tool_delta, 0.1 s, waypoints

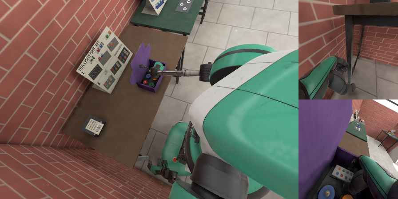R -83 936 626, -19 97 17, 42 -8 90, 23, tips 15 21 124, 15 75 126, 6 45 62, -10 42 56, -22 42 51. L -126 1153 -42, -15 82 55, 96 -1 27, 46, tips 15 -16 125, 21 -77 125, 4 -77 125, -12 -78 122, -27 -80 109. Base. Camera 1784, -13 92 37, 99 14 0

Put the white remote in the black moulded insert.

R500500500499501500505t500496500i500503500m500500501r500500501l500500500 L500500501500500499501t500500500i500500500m500500500r500500500 B500500500
